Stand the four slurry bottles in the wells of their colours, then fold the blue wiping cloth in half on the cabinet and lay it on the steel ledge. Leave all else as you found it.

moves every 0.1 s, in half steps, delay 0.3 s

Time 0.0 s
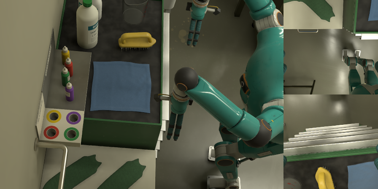C557 R588844554500600500492500400126t500425646i512574647m488574647e624809615 L564836446501600500508500600126t500575645i512426647m488426647e625812422

hold
B504501500
B513504502
B525508503
B537511505
B547514506
B555517507
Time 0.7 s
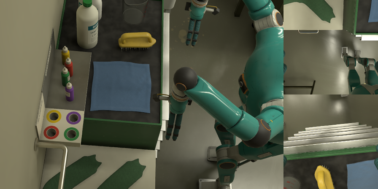C557 R585844553499600500493500400126t500425646i512574647m488574647e622809615 L562835445500600500508500600126t500575645i512426647m488426647e623812422

B559518507
B560519508
B557518507
B553516507
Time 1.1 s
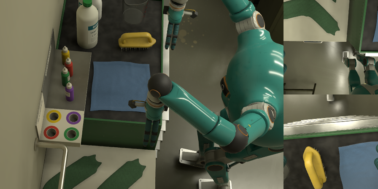C557 R563844546499600500494500400126t500425646i512574647m488574647e601809609 L541836437501600500506500600126t500575645i512426647m488426647e605812416

B546514506
B537511505
B525508503
B512504501
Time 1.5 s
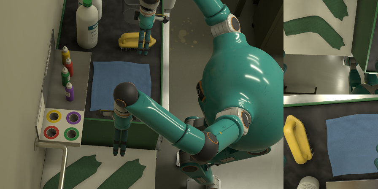C557 R536844537500600500497500400126t500425646i512574647m488574647e573809601 L517836428501600500504500600126t500575645i512426647m488426647e582812409

hold
hold
hold
hold
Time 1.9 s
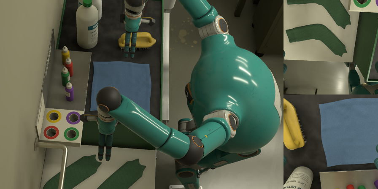C557 R526844534500600500497500400126t500425646i512574647m488574647e560809597 L508836424501600500503500600126t500575645i512426647m488426647e571812405

hold
hold
hold
R504502505500508500500t500505500i500495500m500495500 L495502509501502504500t500495500i500505500m500505500
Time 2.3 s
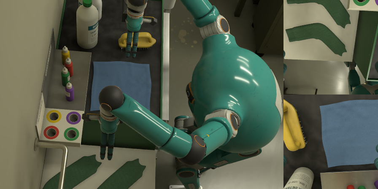C557 R527844534500600500497500400126t500425646i512574647m488574647e560809598 L509836425501600500503500600126t500575645i512426647m488426647e571812405

R506508508498518501500t500512500i500488500m500488500 L486506521501504507500t500488500i500512500m500512500
R510512512498530501500 L480510536502504512500t500488500i500512500m500512500e487514497
R514512517498538501500t500510499i500490499m500490499 L474510547503506516500t500490500i500511500m500511500e483520495
R517514517498542501500t500507499i500489499m500489499 L469514551504506517500t500493500i500511500m500511500e487514497
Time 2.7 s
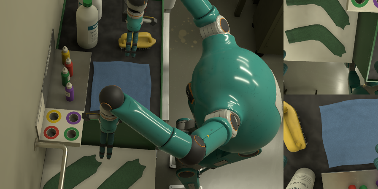C557 R528844535500600500495500400126t500426646i512573647m488573647e560809598 L508836426500600500504500600126t500574646i512427647m488427647e571812405

R517516517498544501500t500506500i500489500m500489500e508510529 L468514556505506519500t500494500i500511500m500511500e487510500
R517516517498546501500t500506500i500488500m500488500e505514529 L468514559504508520500t500495500i500511500m500511500e484514503
R516518520498546501500t500506500i500487500m500487500e507514528 L465516559504508520500t500494500i500511500m500511500
R518516519498544501500t500507500i500488500m500488500e507514528 L464516560504508520500t500493500i500511500m500511500
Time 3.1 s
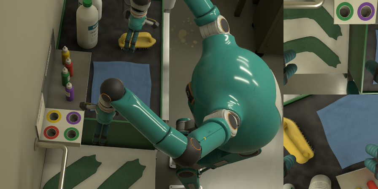C557 R530847538498600499469499405101t500439645i512558647m488558647e564809603 L502838435489599502508499600102t500561646i512442647m488442647e568815405

R517516517498544501500t500508500i500488500m500488500 L463514563505508519500t500492500i500511500m500511500e476512512
R517516517498544501500t500509500i500488500m500488500 L463516563504506517500t500491500i500512500m500512500
R515514516498542501500t500509500i500488500m500488500e506514523 L463518563504506517500t500491500i500512500m500512500
R515514516498542501500t500509500i500488500m500488500e503516523 L463516563504506517500t500491500i500512500m500512500
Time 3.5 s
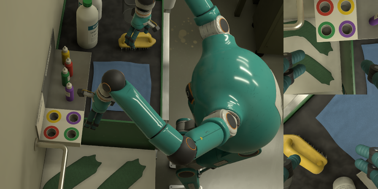C557 R534851542496600498439496421080t500446645i512544646m488544646e565812609 L495842448475597505514498599082t500554646i512455647m488455647e565816406

R515516519498542501500t500509500i500494500m500494500e510508522 L462516564502506519500t500492500i500505500m500505500
R515514519498540501500t500512500i500495500m500495500e515506521 L462516564502508519500t500489500i500505500m500505500
R515514516498540501500t500512500i500496500m500496500e506514521 L463518563504508517500t500488500
R515514516498540501500t500512500 L463518563504506517500t500497499i500504499m500504499
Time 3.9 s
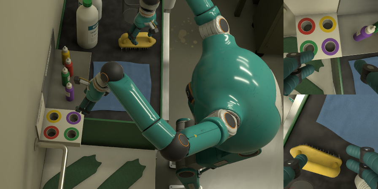C557 R538855546494600499415494448054t500458646i512529647m488529647e567815614 L485846464461592509519498598056t500542646i512469647m488469647e560818410

R514514517498540501500t500503499i500497499m500497499 L462516564504506517500t500490497i500510497m500510497
R515514516498540501500t500510497i500490498m500490498 L463516563504506517500t500496499i500502499m500502499
R513512513498536501500t500503500i500498500m500498500 L466514556503506516500t500488498i500506499m500506499
R510510510498528501500t500511498i500494499m500494499e502512512 L472512545503506513500t500500501i500495501m500495501
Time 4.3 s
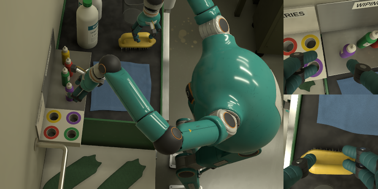C557 R541858550493600499403493476036t500471646i512525647m488525647e569817619 L477849478450586513524499597043t500533646i512473647m488473647e555818415

R508508509500520500500t500499501i500504501m500504501e498514510 L480508532502504509500
R504504505500510500500t500498501i500504501m500504501 L490504516501502504500i500495501m500495501
L498502504
hold
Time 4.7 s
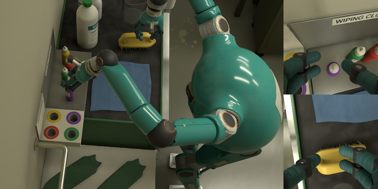C557 R544860553491600500400491500024t500478644i512519646m488519646e571818622 L470852489442580517529500596032t500525644i512477646m488477646e550820422

R500500500500500500500
L500504500
L507522499
L516544497
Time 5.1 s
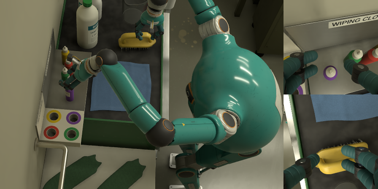C557 R544861553491600500400491503031t500475645i512523647m488523647e571819622 L469852490441579518529500596038t500528645i512473646m488473646e549820423

L513564497
L506572501501500502500
L500572500e494518489
L500558500
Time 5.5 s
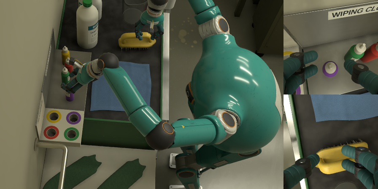C557 R544861553491600500400491503031t500475645i512524647m488524647e571819623 L471859490441579518529500596038t500528645i512473646m488473646e549822421

L500534500
L500510500
hold
hold
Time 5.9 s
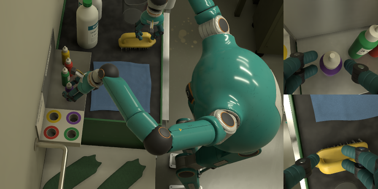C557 R544861553491600500400491503031t500475645i512524647m488524647e571819623 L471873490441579518529500596038t500528645i512473646m488473646e548826418

Lt500496500i500504500m500504500
hold
Lt500496500i500504500m500504500
Lt500496500i500504500m500504500
Lt500496500i500504500m500504500
Lt500496500i500504500m500504500
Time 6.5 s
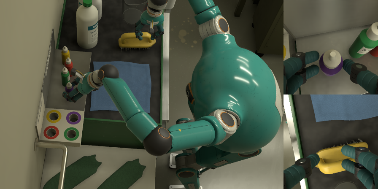C557 R544861553491600500400491503031t500475645i512524647m488524647e571819623 L471873490441579518529500596032t500525645i512476646m488476646e548826418

Lt500499500i500501500m500500501
Lt500496499i500502499m500502499
Lt500492497i500505498m500505498
Lt500490497i500507498m500507498
L500486500t500491497m500507498
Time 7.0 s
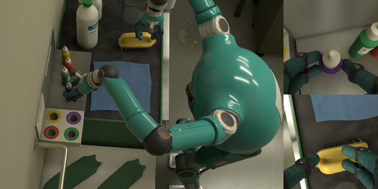C557 R544861553491600500400491503031t500475645i512524647m488524647e571819622 L471873490441579518529500596027t500523646i512479647m488479647e548826418

L502462499500498500500t500491497i500508498m500508498
L506442479500494500500
L513438449500490500500
L519454418500486500500m500507498
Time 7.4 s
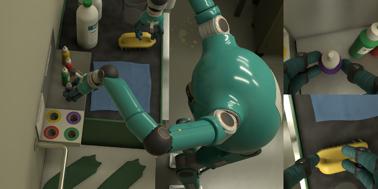C557 R544861553491600500400491503031t500475645i512524647m488524647e571819622 L471872490441579518529500596026t500521645i512479646m488479646e548826418

L523478402500482500500e547494444
L521498408499482498500
L517512432499486498500
L510514458500490500500
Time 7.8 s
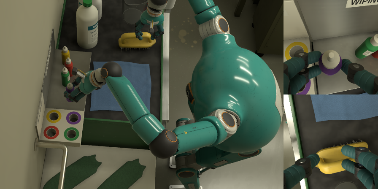C557 R544861553491600500400491503031t500475645i512524647m488524647e571819623 L474861480440579514522500597025t500521645i512479646m488479646e554823412

L505508483
hold
R500500500 L498500501499500498500
hold
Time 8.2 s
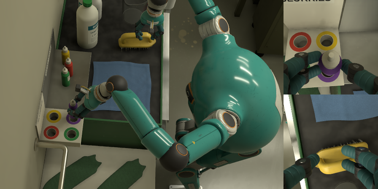C557 R544861553491600500400491503031t500475645i512524647m488524647e571819623 L478862464439579507512500599025t500521645i512479646m488479646e561824403

L500500500
L501504502
L501510502
L501518502
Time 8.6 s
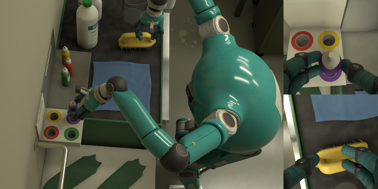C557 R544861553491600500400491503031t500475645i512524647m488524647e571819622 L477862464439579507511500599025t500521645i512479646m488479646e561824403

L500522500
L500526500
L500528500
L500530500
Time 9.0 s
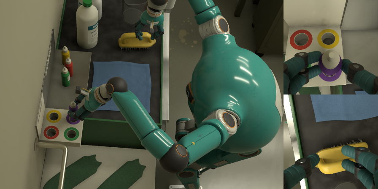C557 R544861553491600500400491503031t500475645i512524647m488524647e571819622 L478864464439579507511500599025t500521645i512479646m488479646e561825403

L500530500
L500524500
hold
L500502500499500498500
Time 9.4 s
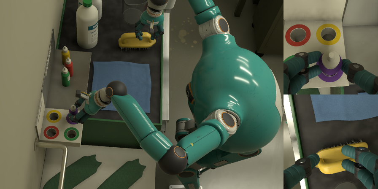C557 R544861553491600500400491503031t500475645i512524647m488524647e571819622 L478869464439579507511500599025t500521645i512479646m488479646e560827402

hold
hold
Lt500496499i500504499m500504499
L500500500t500501500i500501500m500501500
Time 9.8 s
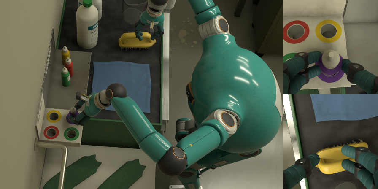C557 R544861553491600500400491503031t500475645i512524647m488524647e571819622 L478873464439579507511500599025t500521645i512479646m488479646e559828402

L500498500t500502500i500498500m500498500
L500494500t500502500i500497500m500497500
L500474500t500503500i500496500m500496500
L501450502t500504500i500495500m500495500
L499426506500502500500t500504500e507472512
L496414514500508500500
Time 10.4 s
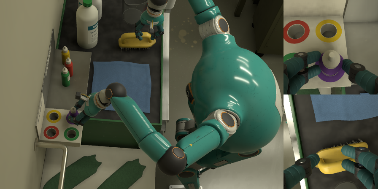C557 R544861553491600500400491503031t500475645i512524647m488524647e571819622 L478873464440579506511501599029t500524645i512478646m488478647e559828402

L489430537500522500500
L481462562500538500500
L475486574501546502500
L473500578501550502500
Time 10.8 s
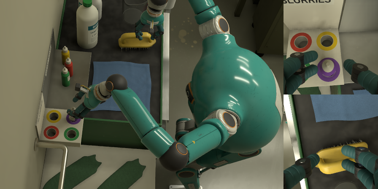C557 R544860553491600500400491503031t500475645i512524647m488524647e571818622 L477860465440579507513500599037t500527645i512473646m488474647e560823405

L476504579501550502500
L476506579501550502500e461514544
L473506578500548503500
L475506577498548501500
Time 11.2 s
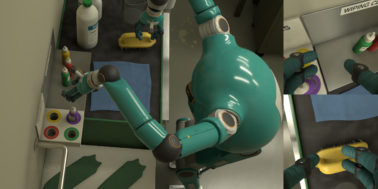C557 R544861553491600500400491503031t500475645i512524647m488524647e571819622 L473853479444579524540500592039t500528645i512473647m488473647e554824412

L480504568500542500500
L483504552501534502500
L490502529501518502500
hold
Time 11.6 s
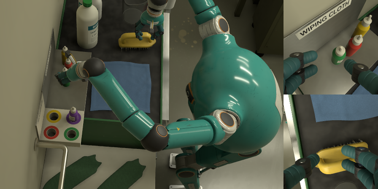C557 R544861553491600500400491503031t500475645i512524647m488524647e571819622 L468854497457579543571500571039t500528645i512473647m488473647e544827423

hold
hold
L500520500
L500542500
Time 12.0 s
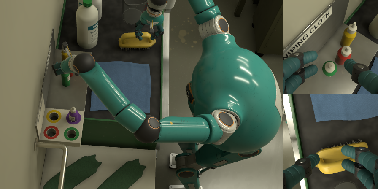C557 R544861553491600500400491503031t500475645i512524647m488524647e571819622 L465855506466579551583500555039t500528645i512473647m488473647e540830430

L499560498
L499564498
L500560500
L500548500
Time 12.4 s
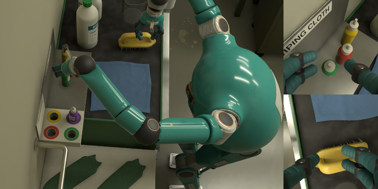C557 R544861553491600500400491503031t500475645i512524647m488524647e571819622 L466859506466579551583500555039t500528645i512473647m488473647e540832429

L500528500e499506496
L500508500e502498499
Le501494502
hold
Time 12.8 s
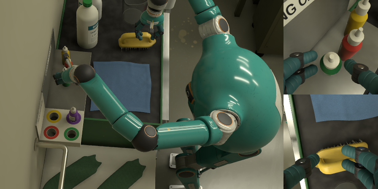C557 R544861553491600500400491503031t500475645i512524647m488524647e571819622 L466872506466579551583500555039t500528645i512473647m488473647e539837425

L500500500
Lt500496500i500504500m500504500
Lt500495500i500505500m500505500
hold
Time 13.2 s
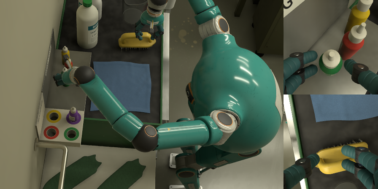C557 R544861553491600500400491503031t500475645i512524647m488524647e571819622 L466873506466579551583500555039t500528645i512473647m488473647e539837425

Lt500495500i500505500m500505500
Lt500495500i500505500m500505500
Lt500498500i500505500m500505500
Lt500498499i500501499m500501499
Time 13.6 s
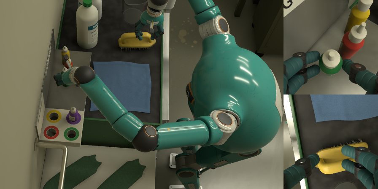C557 R544861553491600500400491503031t500475645i512524647m488524647e571819622 L466873506466579551583500555030t500524645i512477646m488477647e539837425

Lt500494498i500504499m500504499
Lt500490497i500506498m500506498
Lt500490497i500507498m500507498
L500496500t500490497i500508498m500508498
L500476500t500490497
L502452499
L502426490500498500500
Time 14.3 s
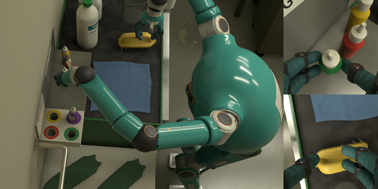C557 R544861553491600500400491503031t500475645i512524647m488524647e571819622 L466873506466579551583500555026t500521645i512479647m488479647e539837425

L507412477500492500500
L512420452500484500500
L515436429500476500500
L516444418500472500500
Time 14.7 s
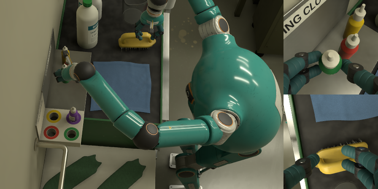C557 R544861553491600500400491503031t500475645i512524647m488524647e571819622 L466864505466579551583500556025t500521645i512479647m488480647e540833427

L516448415500472500500
L518452414500470500500e543476455
L518458411500470500500e547474457
L521470408499468498500e543488455
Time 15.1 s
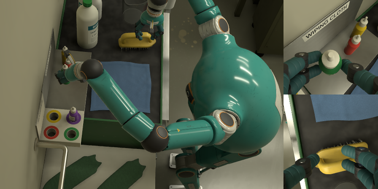C557 R544861553491600500400491503031t500475645i512524647m488524647e571819622 L468848491458579545573500569025t500521645i512479647m488480647e547827419

L520484404499466498500e542498453
L518492401500466500500e544502452
L517500404500468500500e542506453
L517524419500472500500e539512456
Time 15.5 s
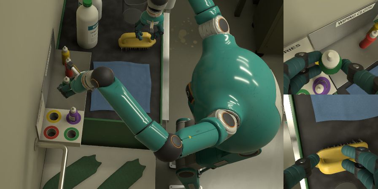C557 R544861553491600500400491503031t500475645i512524647m488524647e571819622 L472840472449579534555500583025t500521645i512479647m488480647e556822410

L513552436500478500500
L505578465499488498500
L501590489
L500582500
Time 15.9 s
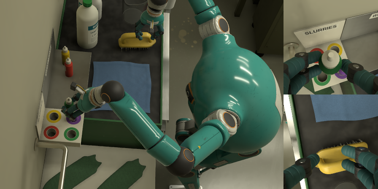C557 R544860553491600500400491503031t500475645i512524647m488524647e571819622 L476841452442578521534500594025t500521645i512479647m488480647e566824399

L501562502
L501532502
L500510500
hold
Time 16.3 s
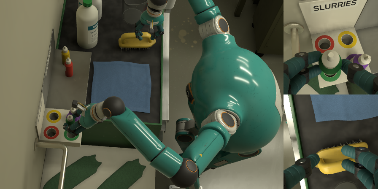C557 R544861553491600500400491503031t500475645i512524647m488524647e571819622 L477858447441579517529500596025t500521645i512479647m488480647e569830393

hold
L501508502498500501500
L503518503
L503530503
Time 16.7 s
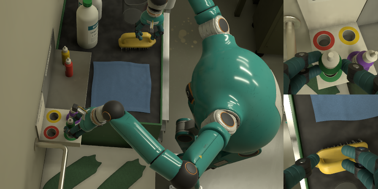C557 R544861553491600500400491503031t500475645i512524647m488524647e571819622 L477862447441579518529500596025t500521645i512479647m488480647e569832392

L501536502
L500538500
L502536499
L500522500
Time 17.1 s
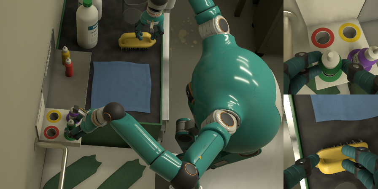C557 R544861553491600500400491503031t500475645i512524647m488524647e571819622 L477866447441579517529501596025t500521645i512479647m488480647e569833391

L500508500
L500502500499500498500
L500502500
hold
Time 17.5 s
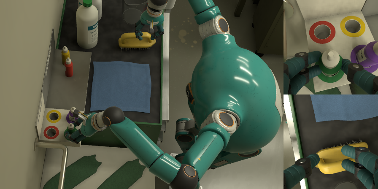C557 R544861553491600500400491503031t500475645i512524647m488524647e571819622 L477873447441579517529501596025t500521645i512479647m488480647e569835390

Lt500493498i500506498m500506498
Lt500498499i500502499m500502499
L500500500t500501500i500499500m500499500
L500498500t500502500i500498500m500498500
L500492500t500503500i500497500m500497500e503490503
L500470500t500504500i500496500m500495500
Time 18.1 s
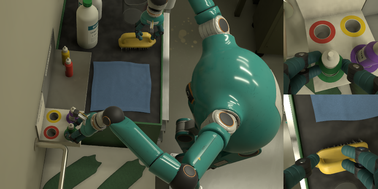C557 R544861553491600500400491503031t500475645i512524647m488524647e571819622 L477873447441579517529501596026t500522645i512479647m488479647e569835391

L500442503t500505500i500495500m500495500
L499418511
L497408525i500498500
L492434560499502498500
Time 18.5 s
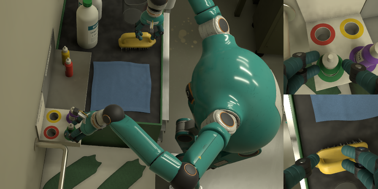C557 R544861553491600500400491503031t500475645i512524647m488524647e571819622 L477870447441579517529501596032t500525645i512476647m488476647e569833391

L487470593499504496500e454466560
L484492608498504494500e448468570
L485500612499504496500e449474574
L486504609499504496500e452480577
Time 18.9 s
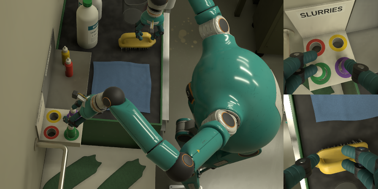C557 R544861553491600500400491503031t500475645i512524647m488524647e571819622 L476853457442580517530501595039t500529646i512472647m488473647e565828397

L486506609499504496500e453484582
L486504609501504494500e457488586
L486504609501504494500
L486504609499504496500
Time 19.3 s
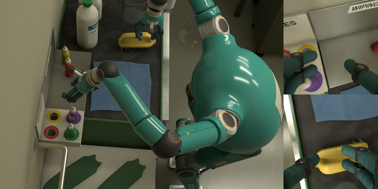C557 R544861553491600500400491503031t500475645i512524647m488524647e571819622 L473853480446582518533501594039t500529646i512472647m488473647e554822413

L486502609499504496500
L488506600
L490504580500502497500
L494502546
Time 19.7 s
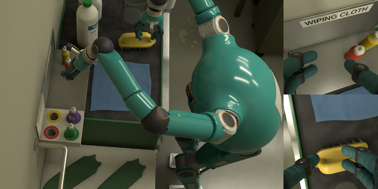C557 R544861553491600500400491503031t500475645i512524647m488524647e571819622 L470854504450585519536500593039t500529646i512472647m488473647e545820433

hold
hold
hold
L499520498
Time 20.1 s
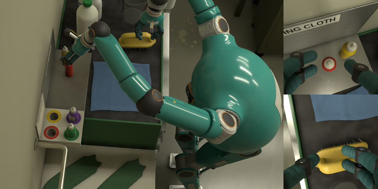C557 R544861553491600500400491503031t500475645i512524647m488524647e571819622 L468855519452586519537500593039t500529646i512472647m488473647e541821450

L497542500
L497560497
L497566497e492516483
L499560498
